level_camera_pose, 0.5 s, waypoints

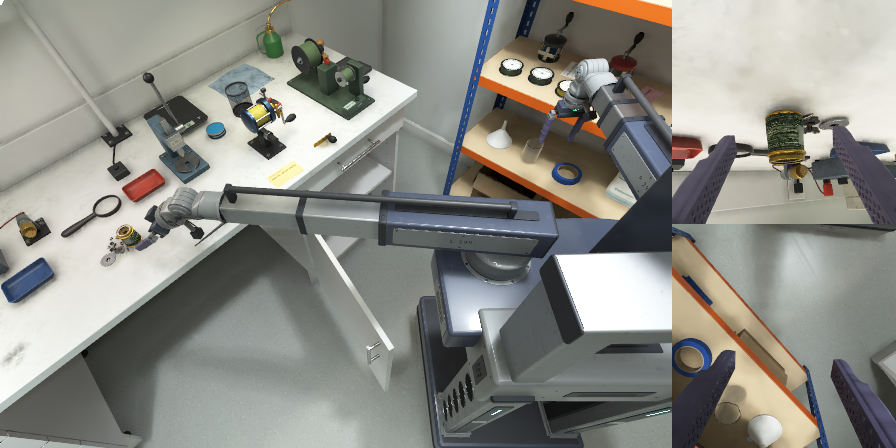R 644 866 908, 0 100 0, -100 0 2, 80. L -590 781 553, -76 64 12, -16 0 -99, 80. Camera 1736, -7 81 58, 100 9 0
R661717477500600500400500502080 L352695388424564512484500401080

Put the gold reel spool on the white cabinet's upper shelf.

R661716477 L334702391434574510484500401071
